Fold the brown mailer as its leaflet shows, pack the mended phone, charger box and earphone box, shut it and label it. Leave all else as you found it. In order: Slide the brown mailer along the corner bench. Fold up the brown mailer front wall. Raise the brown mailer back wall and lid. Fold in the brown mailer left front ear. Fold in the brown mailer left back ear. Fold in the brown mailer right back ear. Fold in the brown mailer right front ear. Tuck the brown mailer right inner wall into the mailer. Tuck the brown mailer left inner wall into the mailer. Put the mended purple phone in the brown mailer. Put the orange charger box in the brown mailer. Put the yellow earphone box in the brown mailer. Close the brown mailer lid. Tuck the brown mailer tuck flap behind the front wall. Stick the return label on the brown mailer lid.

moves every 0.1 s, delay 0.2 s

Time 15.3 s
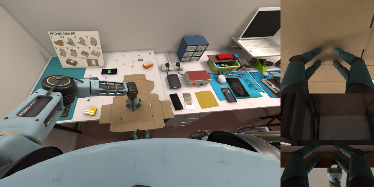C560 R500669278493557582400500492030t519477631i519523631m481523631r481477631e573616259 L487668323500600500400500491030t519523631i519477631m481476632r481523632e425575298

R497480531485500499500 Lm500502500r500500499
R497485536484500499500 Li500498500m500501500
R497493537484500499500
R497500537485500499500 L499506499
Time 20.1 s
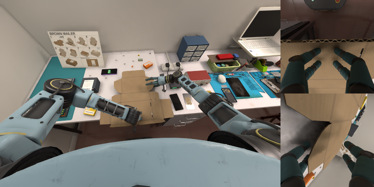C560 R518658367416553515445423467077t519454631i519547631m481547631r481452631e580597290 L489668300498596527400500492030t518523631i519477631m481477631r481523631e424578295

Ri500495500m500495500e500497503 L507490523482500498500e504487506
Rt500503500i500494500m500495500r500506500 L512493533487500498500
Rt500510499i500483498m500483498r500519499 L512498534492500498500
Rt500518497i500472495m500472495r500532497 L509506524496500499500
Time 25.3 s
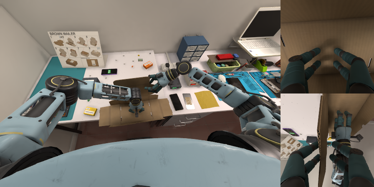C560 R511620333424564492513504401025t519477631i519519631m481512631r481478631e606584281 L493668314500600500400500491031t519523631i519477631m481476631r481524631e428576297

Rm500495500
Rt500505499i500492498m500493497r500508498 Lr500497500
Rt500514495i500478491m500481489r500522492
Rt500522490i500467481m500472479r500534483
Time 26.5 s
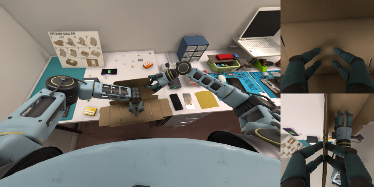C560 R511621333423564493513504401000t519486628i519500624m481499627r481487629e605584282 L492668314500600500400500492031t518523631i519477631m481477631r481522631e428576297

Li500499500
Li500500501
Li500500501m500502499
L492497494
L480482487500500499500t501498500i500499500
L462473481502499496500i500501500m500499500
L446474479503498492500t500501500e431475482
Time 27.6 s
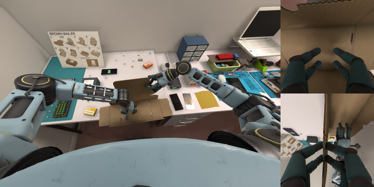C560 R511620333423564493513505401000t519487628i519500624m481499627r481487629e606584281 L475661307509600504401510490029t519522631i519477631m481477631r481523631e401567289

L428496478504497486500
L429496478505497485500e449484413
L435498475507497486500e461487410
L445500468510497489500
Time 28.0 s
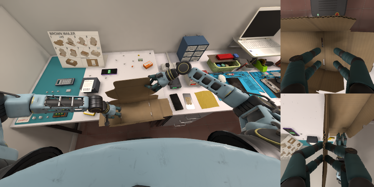C560 R511620333423564493513505401000t519487628i519500624m481499627r481487629e606584281 L452659300525596509404526488029t519523631i519477631m481477631r481523631e379561264

L462503463513497492500
L480505460515497496500
L496507459516497497500
L514510469513498498500
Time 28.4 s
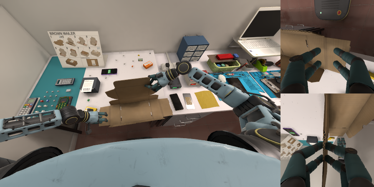C560 R511620333423564493513505401000t519487628i519500624m481499627r481487629e606584282 L435659290537591521409540489029t519523631i519477631m481477631r481523631e373558239

Rt500514494m500475479 L531513484510498498500
L534508507
L526501527
L516491539
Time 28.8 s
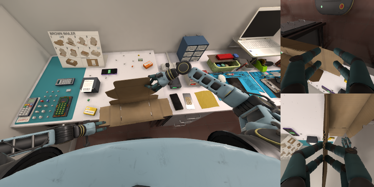C560 R511620333423564493513505401000t519486628i519500624m481499627r481487629e606584282 L438662282538586533410542492029t519523631i519477631m481477631r481523631e372559236

L513485543
L518482540i500499500
L526482534
L536486525i500498500
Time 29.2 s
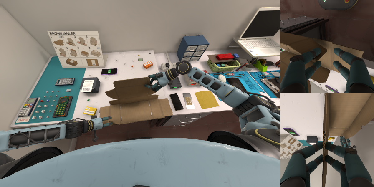C560 R511620333423564493513504401000t519487628i519500624m481499627r481487629e606584282 L446660293538585536410543493028t519523631i519478631m481477631r481523631e374563248

L543492515
L546501504501500501500i500497500
L544509495501499503500
L538514487500498508500i500497500
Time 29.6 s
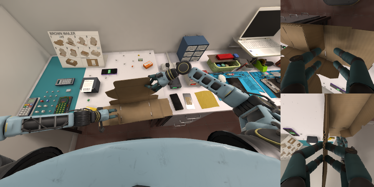C560 R511620333423564493513504401000t519487628i519500624m481499627r481487629e606584282 L457656301538585536410543493028t519523631i519478631m481477631r481523631e379567259

L531516483499498513500
L523513481499498514500
L516510481499498511500
L499504488500500502500
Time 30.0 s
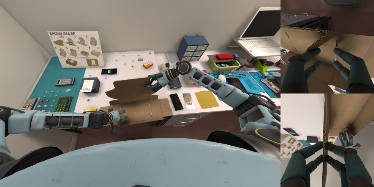C560 R511620333423564493513504401000t519487628i519500624m481499627r481487629e606584282 L469660298529589536406534491030t519523631i519476631m481477631r481523631e388577269

L480499497499502491500
L461496504496503487500
L449496506490504488500i500501500
L443496510487503492500
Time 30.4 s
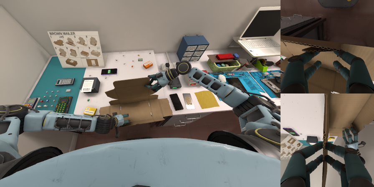C560 R510620333423564493513504401000t519487628i519500624m481499627r481487629e605584281 L468662295528589535406533491031t519523631i519475631m481477631r481523631e384575265

L441496516486503495500e481462479
L441494526488502498500i500501500e488472484
L442492534491501499500e492483486
Rt500513495r500528483 L447493541494501499500e497490496
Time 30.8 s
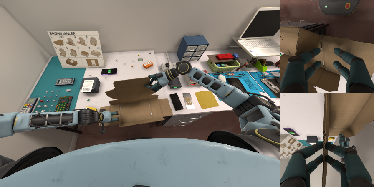C560 R511620333423564493513505401000t519487628i519500624m481499627r481487629e606584282 L450661298537590521409540489030t519523631i519476631m481477631r481523631e377562257

L453495545495501498500e501497505
L469501548495501496500
L488507548496501493500
L512512535
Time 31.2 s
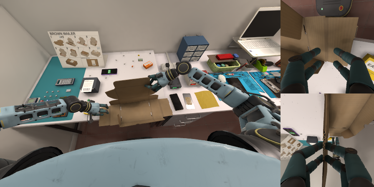C560 R511620333423564493513505401000t519486628i519500624m481499627r481487629e606584282 L433659311539591514409540487030t519523631i519477631m481477631r481523631e376560257

L529514516500501496500
L533511490502500499500
L527505470504499500500e498497497
L524498460505499501500
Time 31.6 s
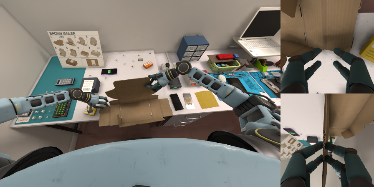C560 R511620333423564493513504401000t519487628i519500624m481499627r481487629e606584281 L436663321544589511412545487030t519523631i519477631m481477631r481523631e381565265

L526493459506499501500m500500501
L534491467506499501500
L540491477506499500500m500499501
L544494490506498500500
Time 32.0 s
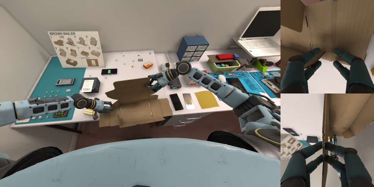C560 R511621333423564493513505401000t519486628i519500624m481499627r481487628e606584282 L445663310543589516411545488030t519523631i519477631m481478631r481523631e379563262

L545497502506498500500
L542503513505498502500
L537508521504499505500m500498500
L528511525502499510500
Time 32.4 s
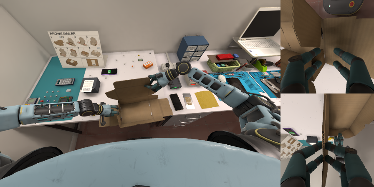C560 R511621333423564493513505401000t519486628i519500624m481499627r481487628e606584282 L458661307542588522411545490030t519523631i519477631m481478631r481523631e382569266

L520510526500498514500
L513507524499498514500m500498500
L509504522499498512500t500501500i500499500m500497500
L510501512499499508500
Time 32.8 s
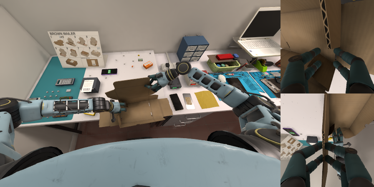C560 R511621333423564493513504401000t519486628i519500624m481499627r481487629e606584282 L467664314534591524408537489030t519523631i519477631m481477631r481523631e389574274

L515498501499500506500t500501500
L519496493499500504500t500501500e516502514
L521495488499500504500
Rr500529482 L521494487499499504500m500498500
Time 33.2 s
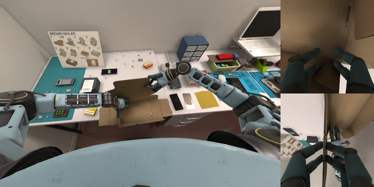C560 R511621333423564493513504401000t519486628i519500624m481499627r481487629e606584282 L471665319522595523404526488032t519524631i519476631m481476631r481523631e397575282

L520494487498500504500t500501500i500499500r500502500
L505495491495500506500m500500501
L485496497492500509500m500501500
L468497501489500511500
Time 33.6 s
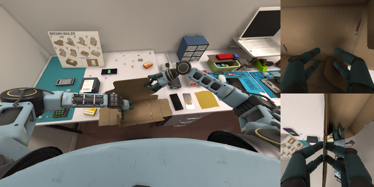C560 R511620333423564493513504401000t519486628i519500624m481499627r481487629e606584282 L477663315518596522403521487033t519525631i519476631m481474631r481525631e402576286

L462498500488500511500
L462498498487500510500
L465498495487500508500
L474498495490500506500
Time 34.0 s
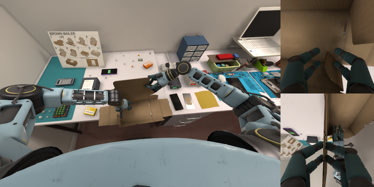C560 R511620333423564493513504401000t519487628i519500624m481499627r481487629e606584281 L468662314507599510401508485034t519525631i519475631m481475631r481525631e400572286

hold
hold
hold
hold
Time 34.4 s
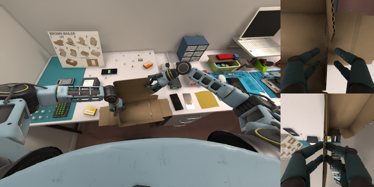C560 R511620333423564493513504401000t519487628i519500624m481499627r481487629e606584281 L460662313501600500401501485034t519525631i519475631m481475631r481525631e398570285

hold
hold
L499501499
L499501500
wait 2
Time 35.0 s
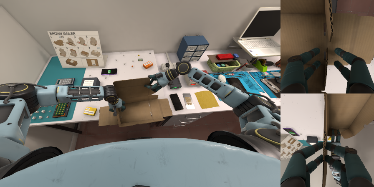C560 R511620333423564493513504401000t519487628i519500624m481499627r481487629e606584281 L460662313500600500401500485034t519525631i519475631m481475631r481525631e398571285

hold
L501497493t500496500i500503500m500504500r500496500
L502495487t500497499i500504499m500504499r500496499
L503494483t500493498i500510498m500510498r500490498
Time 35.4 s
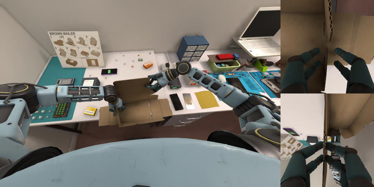C560 R511620333423564493513504401000t519487628i519500624m481499627r481487629e606584281 L460662313500600500401500485034t519525631i519475631m481475631r481525631e398571285

L504495484t500496500i500504500m500505500r500495500e498496500
L504496486500501500500i500503501
L504498489t500498500i500503500m500504500r500496500
L502499493t500501500i500499500m500499500r500501500
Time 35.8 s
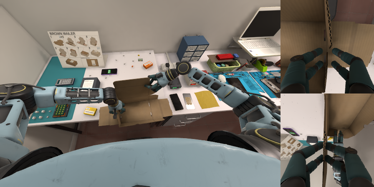C560 R511620333423564493513504401000t519486628i519500624m481499627r481487629e606584281 L461661308500600500401500485021t519519630i519482630m481482630r481518630e397570284

Lt500500501i500500501r500501500
Lt500500501i500499501m500498501
L500500499t500496500i500504500m500504500r500496500
Lt500494500i500505500
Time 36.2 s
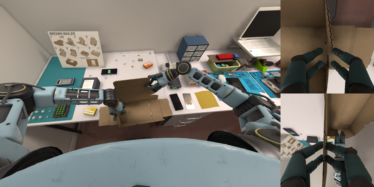C560 R511620333423564493513504401000t519487628i519500624m481499627r481487629e606584281 L462660306500600500401500486020t519518631i519482631m481482631r481518631e397570285

L501500499t500494500i500505500m500505500
Lt500495500i500505500m500504500r500496500
Lt500494500i500505500m500504501r500496501
Lt500494500i500505500m500504500
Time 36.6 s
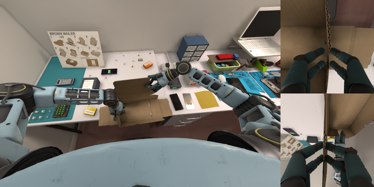C560 R511620333423564493513504401000t519487628i519500624m481499627r481487629e606584281 L462660306500600500401500486010t519512631i519487631m481487631r481514631e397570285

Lt500494500i500505500m500505500r500496500
Lt500498500i500505500m500505500r500494500
Lt500500499i500500499m500505500
Lt500497498i500503498m500501499r500498499
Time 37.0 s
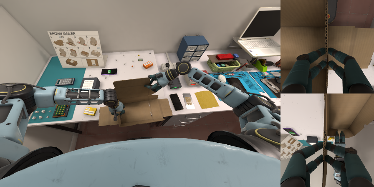C560 R511620333423564493513504401000t519487628i519500624m481499627r481487629e606584281 L462660306500600500401500486000t519507632i519491632m481492631r481509631e398570285

Lt500492497i500509496m500507496r500493496
Lt500489495i500515493m500513493r500487493
Lt500488495i500518492m500516492r500484492
hold
hold
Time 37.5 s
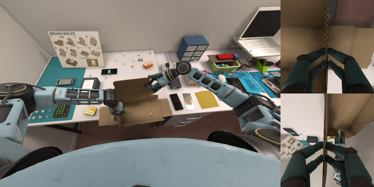C560 R511620333423564493513504401000t519487628i519500624m481499627r481487629e606584281 L462660306500600500401500486000t519505631i519492631m481493630r481507631e398570285

L501499499
hold
hold
L501499500
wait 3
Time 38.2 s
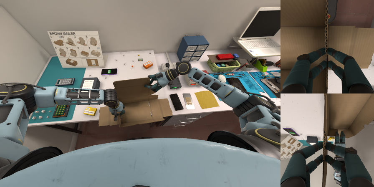C560 R511620333423564493513504401000t519486628i519500624m481499627r481487629e606584281 L462660306500600500401500486000t519505631i519492631m481493630r481507631e398570285

hold
Rr500529481
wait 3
L502503500
L504508501
L505513502
Rt500509497i500490494m500480486r500523487 L505516502
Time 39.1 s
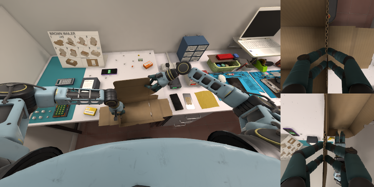C560 R511620333423564493513504401000t519487628i519500624m481500627r481487628e606584282 L463661306500600500401500486000t519505631i519492631m481494630r481507631e398570285

R499502501t500503499i500496498m500493496r500508497 L504519503
R500502504498501499500t500499500i500501500m500501500r500499500 L503521502
R504505509496502498500t500497500i500503500m500503500r500497500 L503522502
R511510514493504497500t500495500i500504500m500505500r500496500 L503521501500500501500
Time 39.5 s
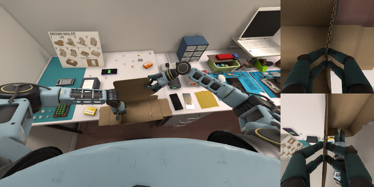C560 R510621333423564493513504401000t519486628i519501624m481500627r481486629e605584283 L465664308501600501401501485000t518505631i519491631m481493630r481507630e401573287

R521517520489508496500t500492502i500515504m500520503r500493501 L503516499504500501500
R529522523486511494500t500495502i500520506m500524503r500495502 L502511497508500501500
R533524521484514493500t500497502i500521505e498497505 L502507496511500501500
R534523517483515492500t500499501i500516503m500507501r500498501e501494504 L501506496512500502500
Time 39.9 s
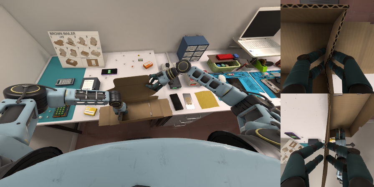C560 R515624338425566491507495400016t519480629i519512627m481512629r481480629e604585283 L466668309500600503401500485000t518505631i519491632m481495629r481508630e403575287

R533519511483516491500t500499501i500509502m500501501 L501506497
R533517506484517491500i500498500 L501506497505500501500
R533514502485518491500i500494500m500496500
R533514501485518491500m500494499
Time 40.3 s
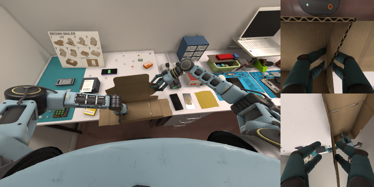C560 R526632343430570490490476403036t519477631i519530632m481528632r481478631e605583284 L466667309498599514401500485000t518505631i519492631m481495630r481509631e403575286

R532514501485518491500m500493499
R530514501485517492500m500493499
R522510501489512494500m500494499
Rm500495499
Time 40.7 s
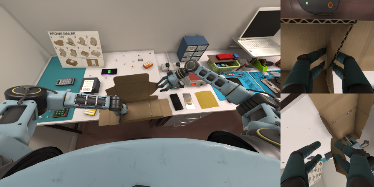C560 R536636344435575492468462413030t519477631i519524631m481525632r481478631e608581282 L466667309498599514401500485000t518505631i519492631m481495630r481509631e402575286

Rm500501500
hold
hold
R502506498497506498500
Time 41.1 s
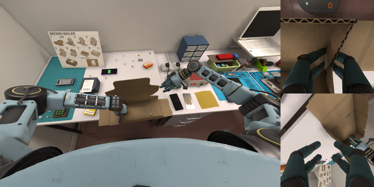C560 R541638344437577491459458419030t519477631i519523631m481522631r481478631e608580281 L466667309498599514401500485000t518505631i519492631m481495630r481509631e402575286

R504513496493513495500
R506519495490519494500
R506521494489521493500
R506521495488521493500
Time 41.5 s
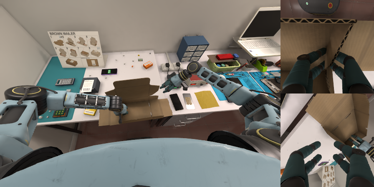C560 R542642343440579493449455427030t519477631i519523631m481523631r481478631e609581280 L466667308498599514401500485000t518505631i519492631m481495630r481509631e403575286

R506522494488521493500
R506521495488521493500
R507521495489520493500
R507521495489520492500
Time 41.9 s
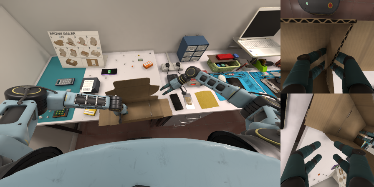C560 R544649342445583496430451448030t519477631i519523631m481523631r481478631e609582279 L466667309498599514401500485000t518505631i519492631m481495630r481509631e403575286

R506521494489520493500
R503522494489520493500
R498522493490519494500
R484522491492514495500e490508506
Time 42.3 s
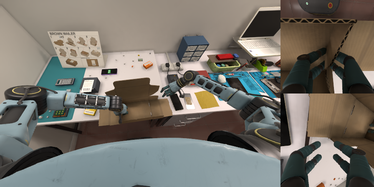C560 R546656340451587497417452472030t519477631i519523631m481523631r481478631e609583279 L466667309498599514401500485000t518505631i519492631m481495630r481509631e403575286

R471520487496509497500e489510506
R472515476500504499500
R479509465503502500500
R488503457505501500500
